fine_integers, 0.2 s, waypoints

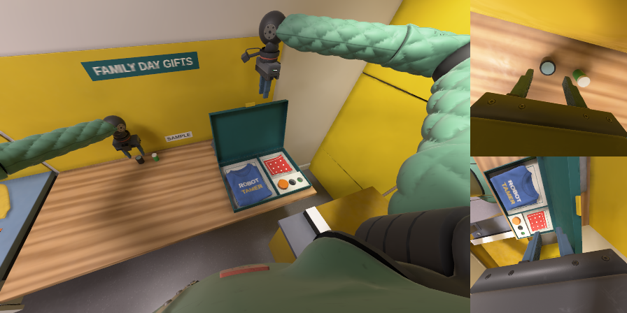R 703 -333 411, 0 0 -100, 100 1 0, 30. L 868 316 76, 5 0 -100, 1 -100 0, 59. Base. Head -18 48. Camera 140 -25 723, 63 -21 -75, -31 -95 0
70319,-33305,41089,-22115,-22259,19,2978,86796,31645,7585,-31402,-136,-790,5859,0,0,0,-3135,8364

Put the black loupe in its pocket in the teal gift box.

70294,-33306,41102,-22112,-22256,13,3030,87353,31981,7026,-31387,-151,-835,5859,0,1,0,-3139,8363
